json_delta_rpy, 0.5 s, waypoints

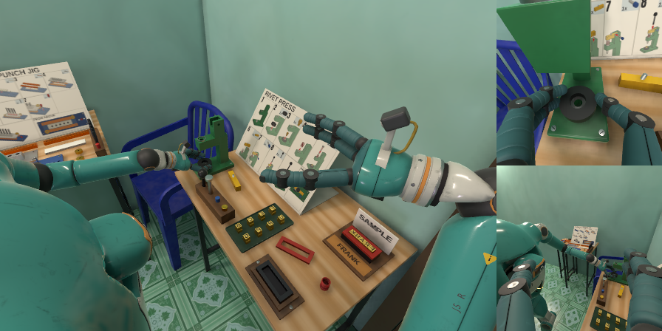R 400 -148 453, -22 97 -7, 97 23 3, 126, tips 0 -75 146, 12 74 147, -12 74 147. L 574 354 48, 87 -6 -50, -16 -98 -14, 45, tips 0 32 145, 12 -25 145, -12 -35 147. Base. Camera 130 -312 670, 56 54 -63, 70 -72 0

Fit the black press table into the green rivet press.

{"right": {"position": {"x": -0.1, "y": 0.0, "z": 0.2}}, "left": {"position": {"x": 0.1, "y": 0.2, "z": -6.4}, "grip": 0.26, "thumb": {"thumb_x": 0.0, "thumb_y": -3.8, "thumb_z": -0.5}, "index": {"index_x": 0.0, "index_y": -2.1, "index_z": 0.9}, "middle": {"middle_x": 0.0, "middle_y": 8.4, "middle_z": -1.1}}, "base": {"forward": 0.2, "left": 0.2, "turn_left": 0.0}}
